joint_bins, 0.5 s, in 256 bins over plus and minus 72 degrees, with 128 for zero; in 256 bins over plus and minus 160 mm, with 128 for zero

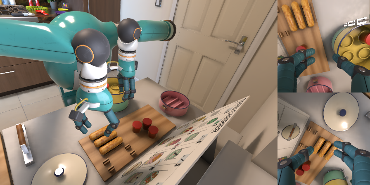R joints 130 63 -88 79 -73 92 7, 597 -205 945, 0 -1 -100, -81 -59 0, 45, tips 0 -32 145, 12 31 147, -12 31 146. L joints 130 38 -74 88 -76 95 -116, 489 -30 942, 0 0 -100, -97 26 0, 40, tips 0 29 146, 12 -28 147, -12 -28 147. Torso joints 357. Camera 862 -325 1283, -58 58 -57, 64 76 12

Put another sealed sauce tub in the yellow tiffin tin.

128 128 128 128 128 128 128 93 128 128 128 128 128 128 128 128 128 124 116 123 89 121 126 116 81 128 128 128 128 128 128 128 128 128 128
